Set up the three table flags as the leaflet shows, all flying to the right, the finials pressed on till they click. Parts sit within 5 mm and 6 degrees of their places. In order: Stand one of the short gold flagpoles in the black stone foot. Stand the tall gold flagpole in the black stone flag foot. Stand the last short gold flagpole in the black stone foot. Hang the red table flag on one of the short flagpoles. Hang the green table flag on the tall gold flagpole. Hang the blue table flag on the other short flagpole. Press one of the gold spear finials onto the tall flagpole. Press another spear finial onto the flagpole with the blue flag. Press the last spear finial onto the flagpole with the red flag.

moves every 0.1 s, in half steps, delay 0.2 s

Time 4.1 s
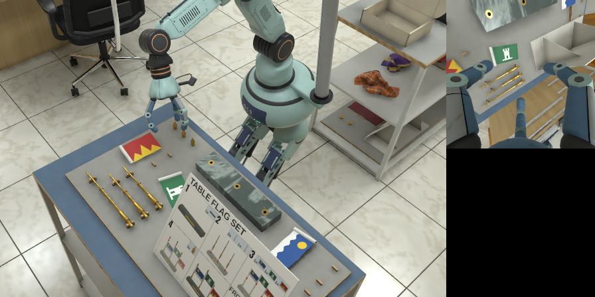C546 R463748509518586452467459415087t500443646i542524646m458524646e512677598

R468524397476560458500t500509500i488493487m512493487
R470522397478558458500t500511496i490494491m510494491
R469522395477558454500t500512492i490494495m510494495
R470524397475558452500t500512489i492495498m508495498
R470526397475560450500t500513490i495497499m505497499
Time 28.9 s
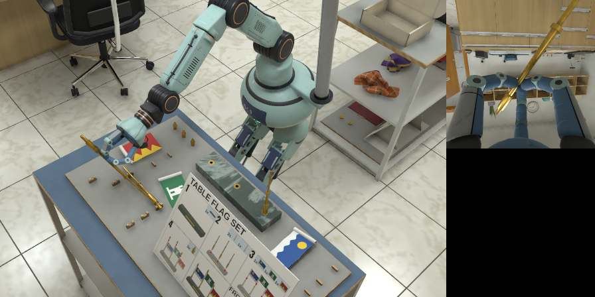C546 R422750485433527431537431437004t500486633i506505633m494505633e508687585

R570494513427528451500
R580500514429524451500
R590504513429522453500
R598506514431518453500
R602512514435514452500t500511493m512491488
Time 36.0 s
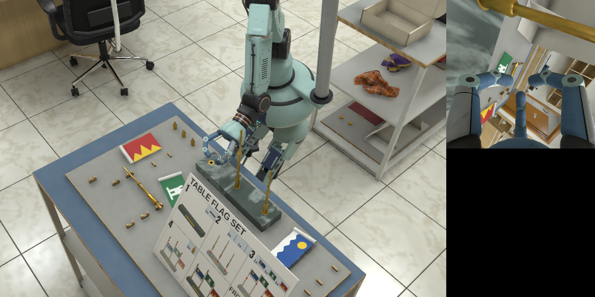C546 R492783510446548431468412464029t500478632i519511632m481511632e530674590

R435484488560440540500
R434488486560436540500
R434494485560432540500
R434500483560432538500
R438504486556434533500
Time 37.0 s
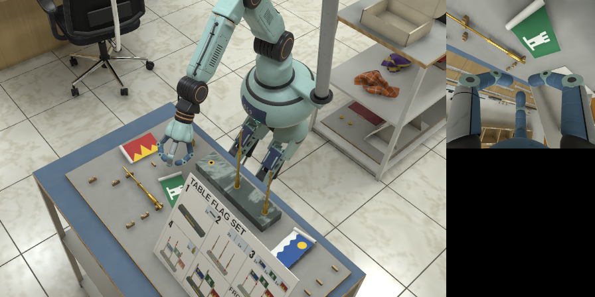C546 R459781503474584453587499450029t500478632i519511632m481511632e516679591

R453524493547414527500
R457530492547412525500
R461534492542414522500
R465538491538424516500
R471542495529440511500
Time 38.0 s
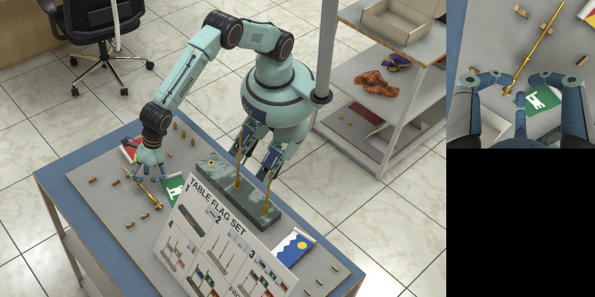C546 R442797500481597483574525562029t500478632i519511632m481511632e502702574

hold
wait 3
R500510498
R498522496
R495534494
R493542495498498500500
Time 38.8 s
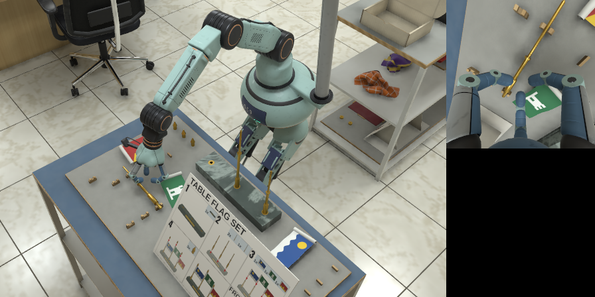C546 R442799500481597483574526562029t500478632i519511632m481511632e501703573

R493542495
R493534495
R496524496
R498514498
hold
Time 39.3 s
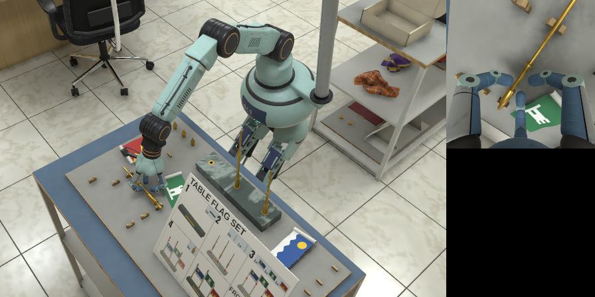C546 R440808498481597482574526562029t500478632i519511632m481511632e499709571

hold
hold
Rt500506500i496497500m504498500
hold
Rt500505500m504497500
Rt500504500i496498500m504497500
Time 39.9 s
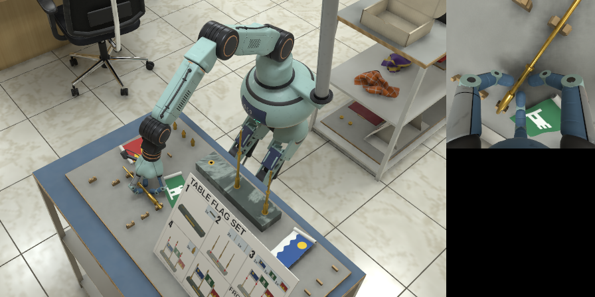C546 R440809498481597482574526562022t500482632i517510632m483510633e499709571

Rt500503500i496498500m504497500
Rt500503500i496498500m504498500
Rt500504500i496498500m504498500
Rt500499500i496498500m505498500
Ri496497500m505497500
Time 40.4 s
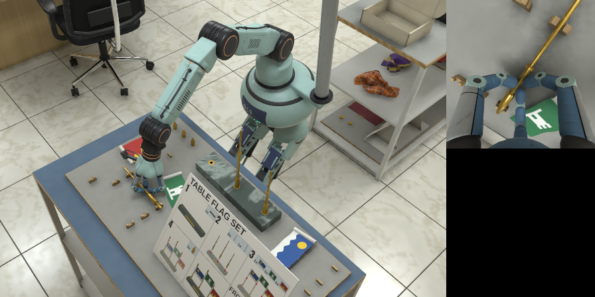C546 R440809498481596482574526562011t500487633i512507633m488507633e499709571

Ri496497500
Ri496497500m505496500
Ri495496499m505496499
Rt500503499i497497497m503497497
R498502498t500504498i496497495m504497495
Rt500505498i495496495m505496495
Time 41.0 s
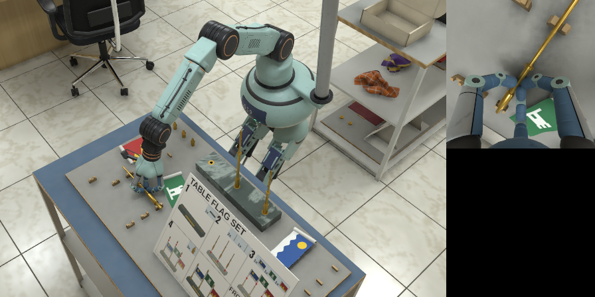C546 R440809499481597482574526562005t500485633i507505634m493505634e499709571

Rt500505498
Ri494495495m506495495
Rt500505497i493494495m507494494
Rt500506497i493494494
R500498498t500506496i492494493m508493493
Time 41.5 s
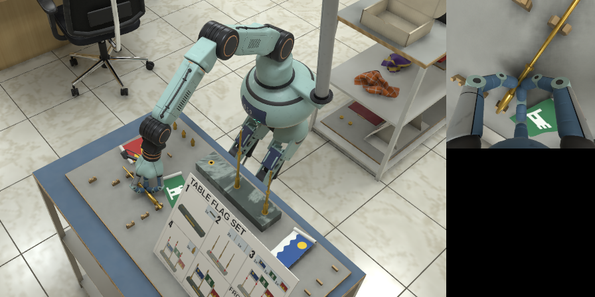C546 R440809498481596482574526562005t500486633i507506633m494506633e499709571

R500492498
R500480500t500507496i491493493m509493492
R500462502t500508495i491492492m510492491
R506450503493518495500
R517440506479552488500t500509494i490492491m511492490
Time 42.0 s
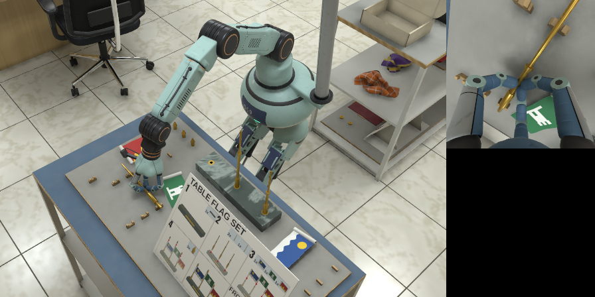C546 R440805498481596482574526562004t500486633i506505633m494505633e500707572

R523444510466576481500t500510494i489492490m512491489
R523450512464586478500i488491490
R523456514463588474500t500511493i488491489m513490488
R523462514461586474500
R523466514461586474500
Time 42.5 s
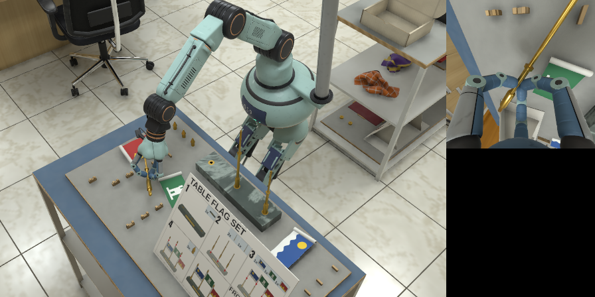C546 R446790501481592465598515486004t500486633i506505633m494505633e505692581

R525470512461586472500
R527474511457586470500
R527478511457582472500
R527482511455580472500
R529484511451582471500
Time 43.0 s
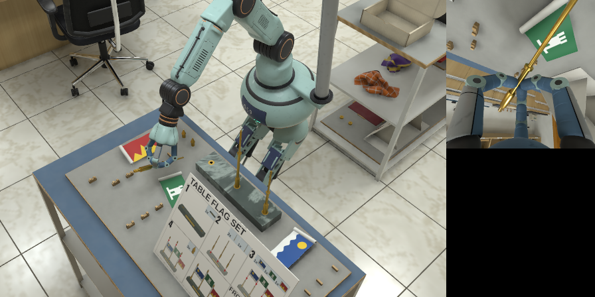C546 R453782504471581449557472423004t500486633i506505633m494505633e513681590

R527486513453576475500
R525488512458562478500
R527490509460552480500
R533490511454554479500
R542486514443564474500
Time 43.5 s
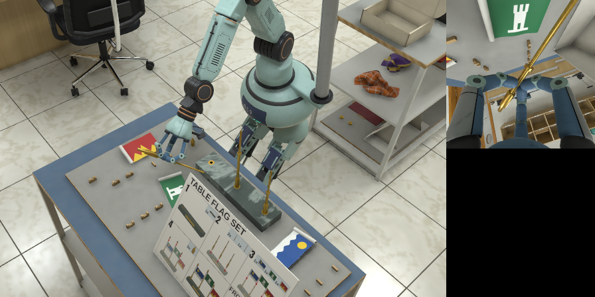C546 R459779507455568442500435424004t500486633i506505633m494505633e520675595

R550484519435568470500
R557480524431568471500
R559480528427566473500
R558478534425562475500
R552478539423556476500
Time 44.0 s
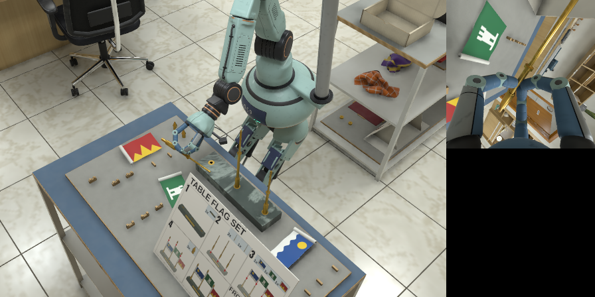C546 R474773514432544441446416499004t500486633i506505633m494505633e528672596

R544480542421552476500
R538484540417550476500
R532488535417546478500
R529496529415544478500
R526502523413540479500
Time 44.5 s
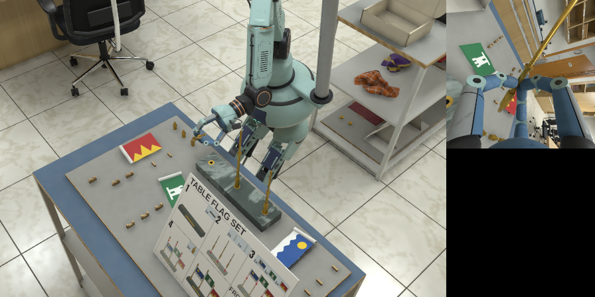C546 R484768525417524450445454570004t500486633i506505633m494505633e534673590

R522508518420534482500
R522514516426528485500
R515518511449518493500
R507518505478508498500
R500514502494502499500
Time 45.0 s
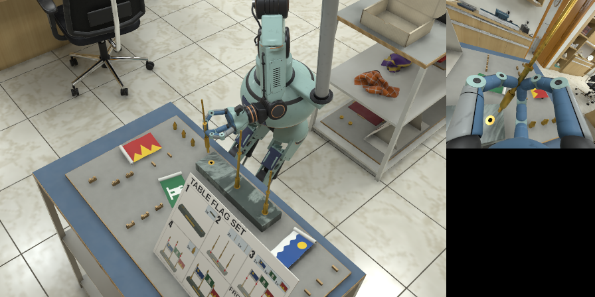C546 R489770530407510464466520592004t500486633i506505633m494505633e539681577

R500508500
hold
hold
hold
hold
hold
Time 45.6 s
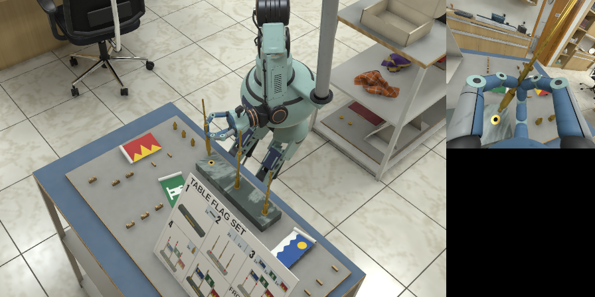C546 R490772531407509464467523592004t500486633i506505633m494505633e539683574

hold
R502514500497500494500
R504530500495500488500
R502534498497500490500
R500530498
R500524500
R502518500502500502500
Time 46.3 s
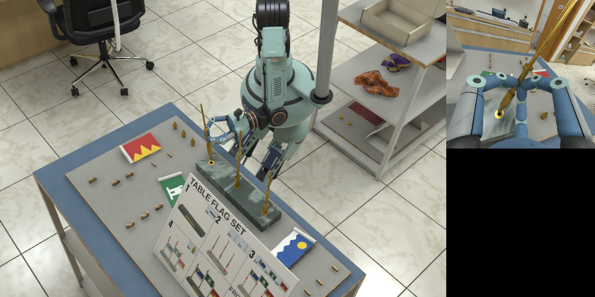C546 R490780530408514464468527591004t500486633i506505633m494505633e539686571

R506510495511500509500
R509504489518500514500
R513502485520500516500
R514502482522500516500
R511510487515500513500
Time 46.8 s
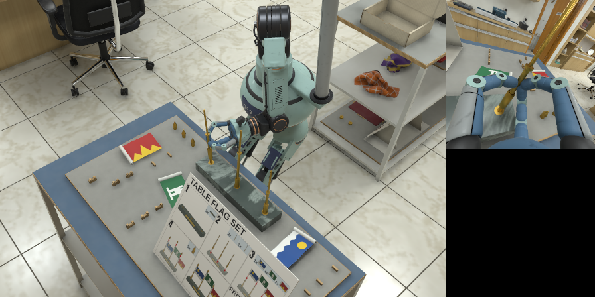C546 R492782528407509466467511594004t500486633i506505633m494505633e541691566

R505518491509498507500
R502522498
R500522500
hold
R500504500
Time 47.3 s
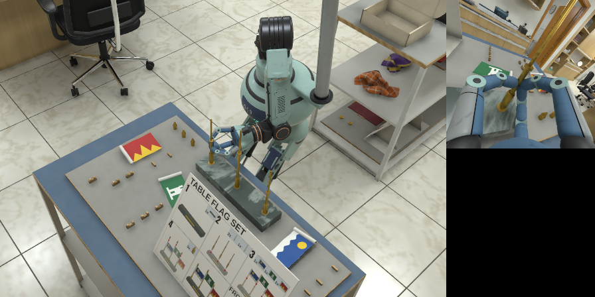C546 R493786526406506465465504594004t500486633i506505633m494505633e542697560

hold
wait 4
Rt500509494i490492490m511492490
Rt500502497i499497495m501497495
R502500500t500494500i510503499m490503499
Rt500492501i513506500m487506500
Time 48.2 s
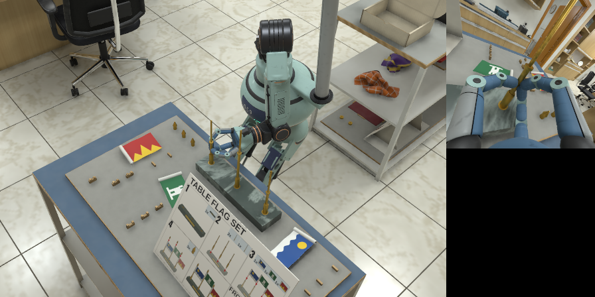C546 R493786526406506465465504594004t500486632i506505632m494505633e542697560

Rt500492502i512506502m487506501
Rt500496500m493504501
hold
Ri501500500
hold
